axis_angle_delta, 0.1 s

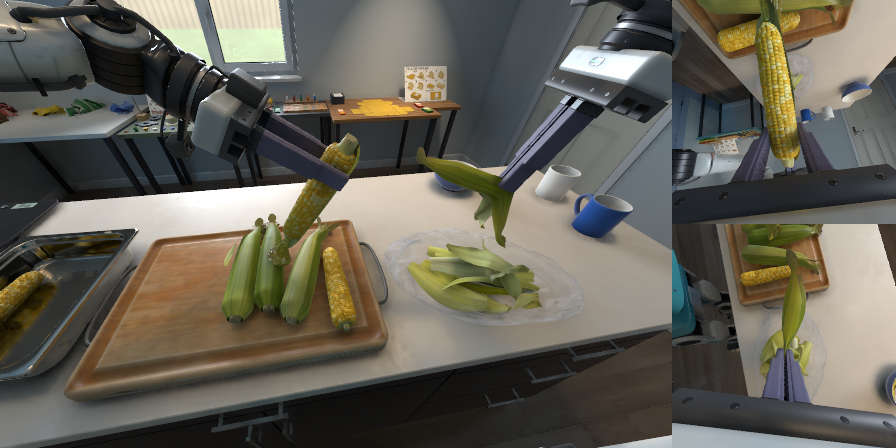R 405 -344 267, 9 28 -95, 92 -39 -3, 2. L 450 -80 291, -12 -83 -54, 99 -15 2, 43. Base. Head -12 41. Camera 153 -18 453, 74 -16 -66, -21 -98 0

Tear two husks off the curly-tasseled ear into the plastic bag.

right position: -0.2 -3.3 -4.7; rotation: -0.92 0.37 -0.13 11.8; gripper: 0.0
left position: -0.1 -0.6 1.1; rotation: -0.98 0.15 0.11 9.1; gripper: 0.4
base: 0.0 0.0 0.0
head: -0.1 0.0
